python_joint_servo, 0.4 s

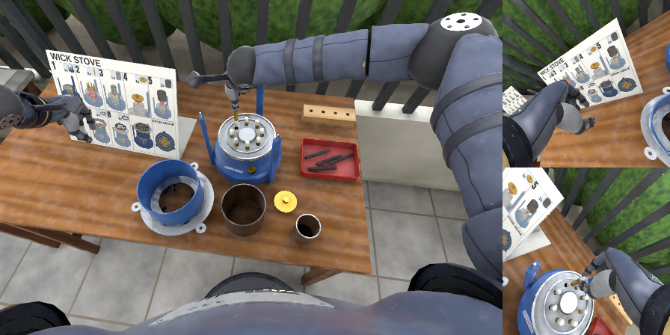R joints 88 16 -108 86 51 -59 79, 614 -2 231, 0 0 -100, 99 13 0, 1, tips 15 35 124, 16 57 125, 6 45 63, -10 43 55, -22 42 51. L joints 70 75 -83 111 54 -52 47, 530 360 254, -1 0 -100, -100 0 1, 12, tips 15 -28 124, 15 -66 125, 6 -44 74, -10 -40 66, -21 -39 60. Torso joints 781. Base. Head -5 60. Camera 117 -6 735, 50 -4 -87, -9 -100 0
right.servo_j([1.535, 0.284, -1.876, 1.494, 0.892, -1.033, 1.377])
right.gripper.move(0.001)
right.move_thumb(0.015, 0.035, 0.124)
right.move_index(0.016, 0.057, 0.125)
right.move_middle(0.006, 0.045, 0.063)
right.move_ring(-0.010, 0.043, 0.055)
right.move_little(-0.022, 0.042, 0.051)
left.servo_j([1.213, 1.308, -1.447, 1.931, 0.944, -0.910, 0.827])
left.gripper.move(0.012)
left.move_thumb(0.015, -0.028, 0.124)
left.move_index(0.015, -0.066, 0.125)
left.move_middle(0.006, -0.044, 0.074)
left.move_ring(-0.010, -0.040, 0.066)
left.move_little(-0.021, -0.039, 0.060)
torso.move(0.781)
base.move(0.000, 0.000, 0.000)
head.move(-0.087, 1.047)

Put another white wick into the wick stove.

right.servo_j([1.523, 0.286, -1.878, 1.492, 0.868, -1.020, 1.390])
right.move_thumb(0.016, 0.047, 0.120)
right.move_index(0.017, 0.046, 0.121)
right.move_ring(-0.010, 0.044, 0.055)
right.move_little(-0.022, 0.042, 0.050)
left.move_index(0.015, -0.065, 0.125)
left.move_middle(0.006, -0.044, 0.075)
head.move(-0.085, 1.045)
